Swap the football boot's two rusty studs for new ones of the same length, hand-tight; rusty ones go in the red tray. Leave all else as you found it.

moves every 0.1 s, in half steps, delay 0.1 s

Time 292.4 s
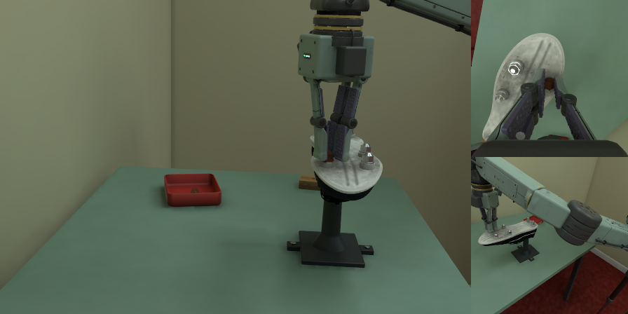C514 R534545446500600500412500453013e616511474

R501500502500384500500
R501500502500388500500
R499500503500386500500
R499500503500384500500
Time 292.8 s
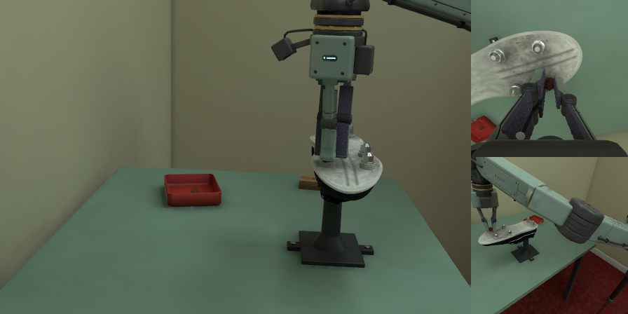C514 R534545447500600500477500403013e617509474

R499500503500386500500
R498500501500386500500
R498500501500386500500
R498500501500386500500
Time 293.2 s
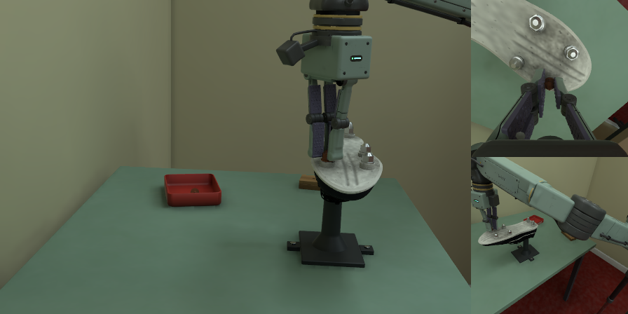C514 R534545447501600500557500418013e617507475

R498500501500386500500
R498500501498386501500
R498500501498384501500
R497500499500386500500
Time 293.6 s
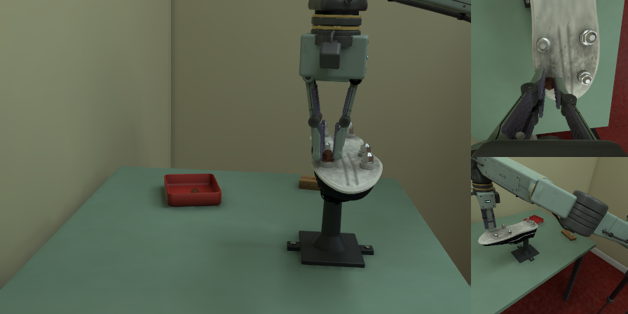C514 R534545447500600500597500477013e617505476

R497500499500386500500
R497500499498388501500
R499500498498384501500
R499500498500386500500
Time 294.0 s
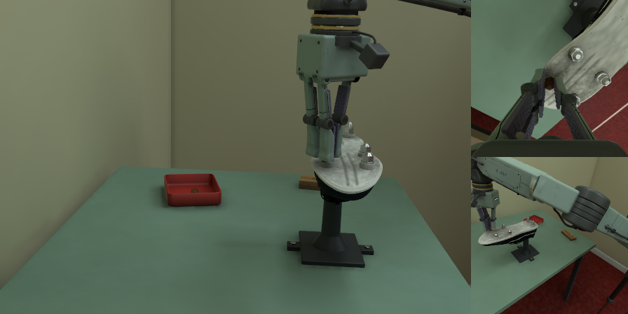C514 R533545447500600500582500557013e617502477

R499500498500386500500
R499500498500392500500
R499500498499426498500
R500500500499468498500
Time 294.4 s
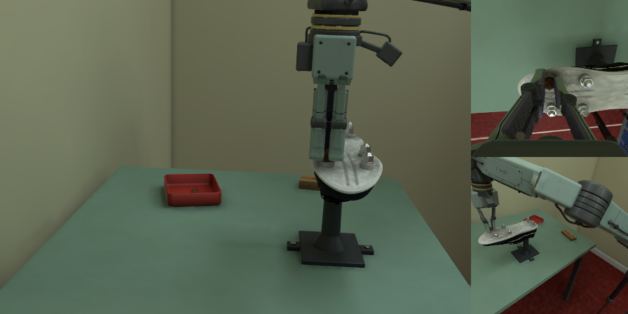C514 R533545447500600500507500600013e616499479

hold
hold
R500500500500500500510
R500500500500500500508
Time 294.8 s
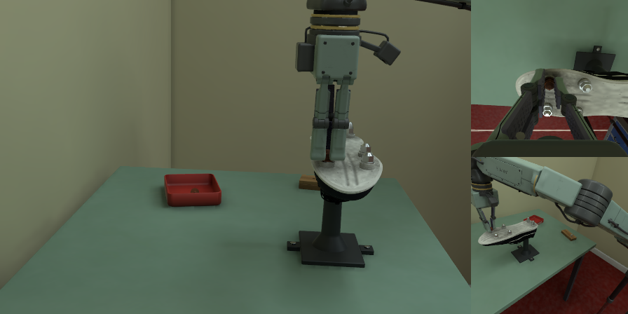C514 R533545447500600500500500600013e616499479

hold
hold
R500500500500506500500
R502500499500542500500
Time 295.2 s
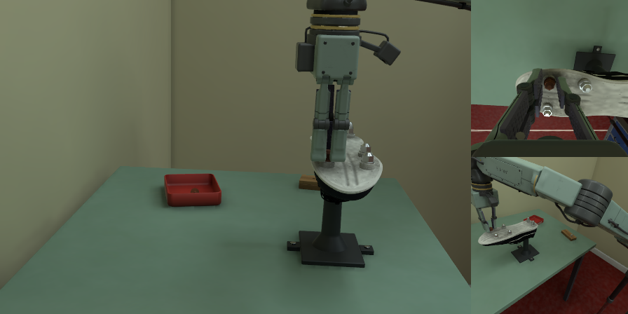C514 R533545447500600500500500600021e616499479

R504500500500586500500
R504500499500608500500
R500500500500612500500
R500502500500614500500
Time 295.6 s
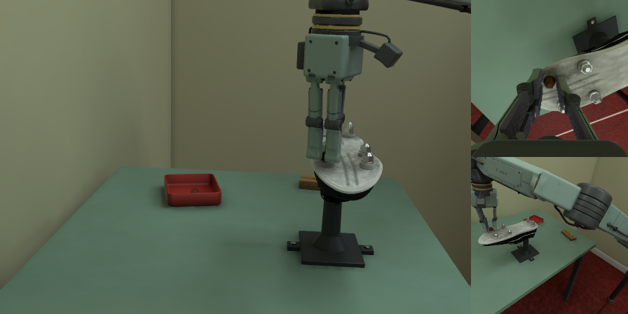C514 R534545447500600500558500581021e617501478

R500502500500614500500
R500500500500612500500
R500500500500616500500
R500500500500614500500
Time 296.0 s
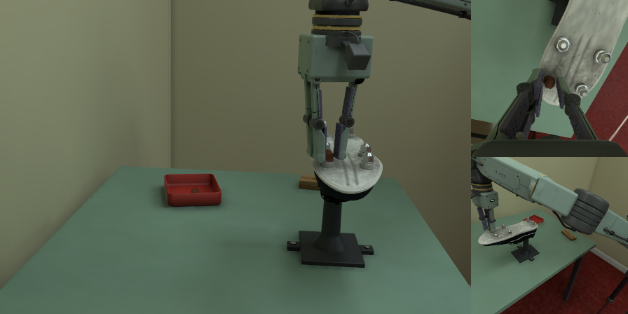C514 R534545447500600500599500512021e617504476

R500500500500616500500
R500500500500616500500
R500500500500614500500
R500500500500614500500
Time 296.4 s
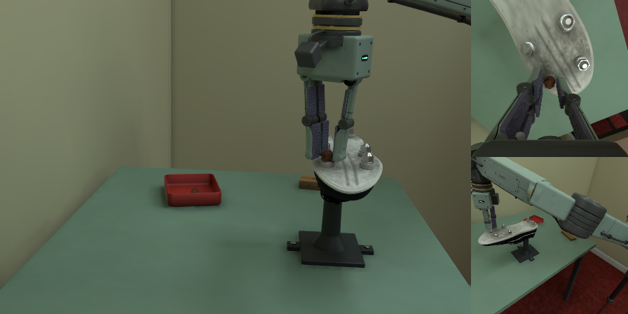C514 R534545447500600500581500441021e617506475

R500500500500614500500
R498500501500616500500
R498500501500614500500
R500500500500616500500
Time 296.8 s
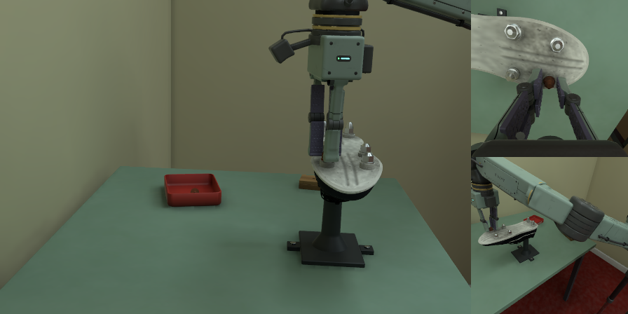C514 R533545447500600500501500400021e616508475

R502500499500616500500
R500500500500614500500
R500500500500610500500
R500500500500574500500
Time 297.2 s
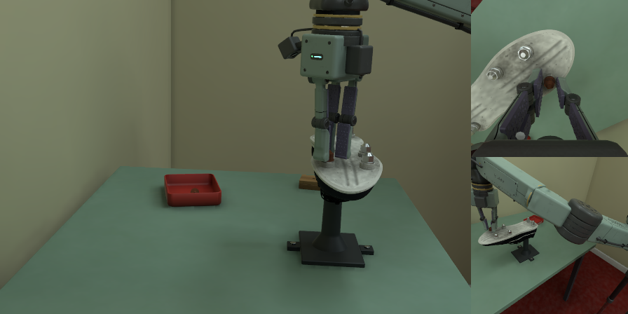C514 R534545447500600500427500432021e616510474

R500500500500530500500
hold
R500500500500500500479
hold
